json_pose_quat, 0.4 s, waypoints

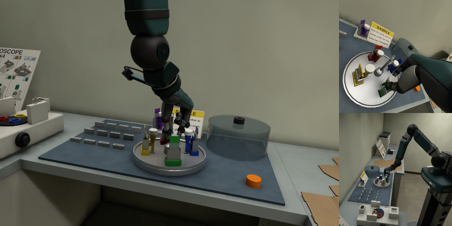R 395 -359 99, 5 4 -100, 59 -81 0, 10, tips 15 29 124, 15 63 126, 6 45 63. Base. Camera -186 -270 313, 96 -12 -26, -10 -99 7
{"arm": {"position": [0.395, -0.359, 0.099], "rotation": [0.011, -0.950, -0.309, -0.030], "gripper": 0.010, "thumb": [0.015, 0.029, 0.124], "index": [0.015, 0.063, 0.126], "middle": [0.006, 0.045, 0.063]}, "base": [0.000, 0.000, 0.000]}

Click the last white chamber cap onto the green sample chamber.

{"arm": {"gripper": 0.023, "thumb": [0.015, 0.021, 0.124], "index": [0.015, 0.073, 0.126], "middle": [0.006, 0.044, 0.067]}}
